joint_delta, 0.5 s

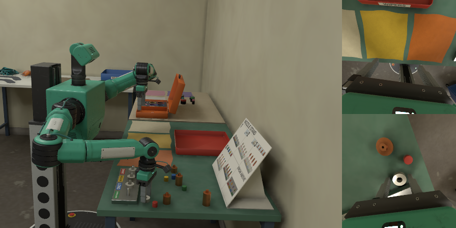R joints 85 78 -90 111 -92 85 -136, 492 -452 21, -1 1 -100, -18 -98 -1, 49. L joints 112 50 -78 134 -60 100 -92, 351 181 239, 0 0 -100, 0 -100 0, 110. Torso joints 511. Base. Camera 684 -1715 713, -8 96 -26, 99 10 5

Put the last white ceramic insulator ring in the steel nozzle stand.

R490501497502489487502460 B500500500
